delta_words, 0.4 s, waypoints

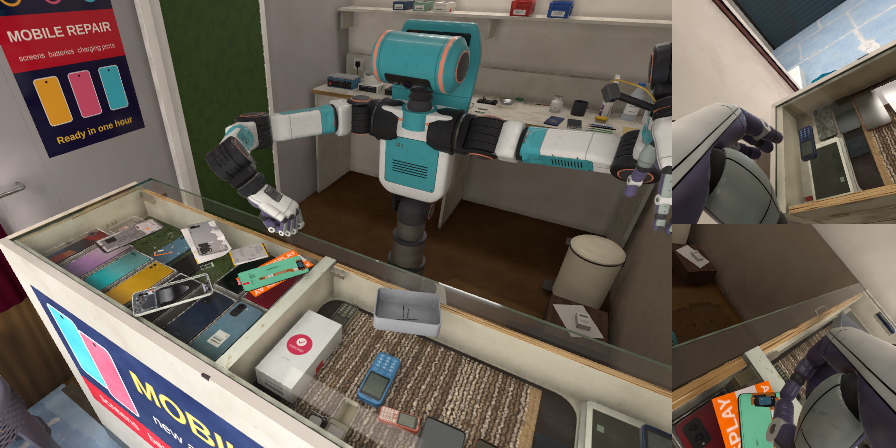R -121 523 758, -1 100 0, 98 1 -18, 0, tips 18 40 103, 20 52 102, 7 34 79, -8 30 71, -18 31 64. L 490 309 529, 0 100 0, 20 0 98, 93, tips 15 10 122, 21 -103 119, 4 -105 123, -13 -106 119, -28 -102 98. Camera 1550, 0 54 84, 100 0 0

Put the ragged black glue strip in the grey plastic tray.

R left 119 down 3 away 83 tipleft 1 open 1t500501499i501499499m500500500r500500499l501501501 L right 0 tipaway 0
